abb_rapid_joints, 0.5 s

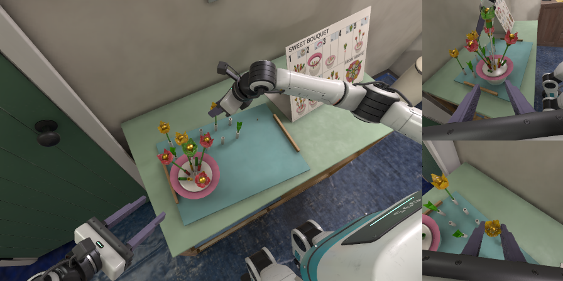R joints 72 1 -65 68 -132 78 30, 624 83 150, 44 25 -86, 49 -87 0, 37. L joints 31 101 -56 95 -18 58 -101, 404 396 167, 37 -74 -56, -90 -44 0, 60. Torso joints 353. Camera 224 293 765, 43 -20 -88, -46 -89 -2
T_ROB_R: MoveAbsJ [71.5,0.6,-65.0,67.8,-132.2,77.7,29.7], vmax, fine, tool0;
T_ROB_R: g_MoveTo 36.6;
T_ROB_L: MoveAbsJ [30.5,100.5,-55.8,95.2,-18.3,58.3,-101.1], vmax, fine, tool0;
T_ROB_L: g_MoveTo 60.5;
Set_torso [353.1];

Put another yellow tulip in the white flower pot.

T_ROB_R: MoveAbsJ [76.2,2.9,-61.7,76.3,-128.3,84.8,32.2], vmax, fine, tool0;
T_ROB_R: g_MoveTo 30.6;
T_ROB_L: MoveAbsJ [30.5,100.6,-55.8,95.3,-18.4,58.2,-101.0], vmax, fine, tool0;
